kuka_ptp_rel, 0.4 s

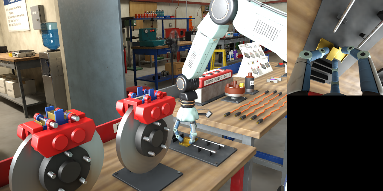R joints 9 49 92 3 32 -109, 507 -81 750, -1 1 -100, -14 99 1, 39, tips 0 -27 147, 24 13 147, -25 14 147. Torso joints 262. Base. Camera -156 696 1226, 75 -61 -26, -64 -77 -5

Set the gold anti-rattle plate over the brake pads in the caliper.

PTP_REL {A1 0.00, A2 0.27, A3 -0.14, A4 0.01, A5 -0.12, A6 -0.01}
GRIP(25.1)
SET_thumb({thumb_x 0.0, thumb_y 6.3, thumb_z 0.0})
SET_index({index_x -4.6, index_y -2.3, index_z 0.0})
SET_middle({middle_x 4.6, middle_y -3.4, middle_z 0.0})
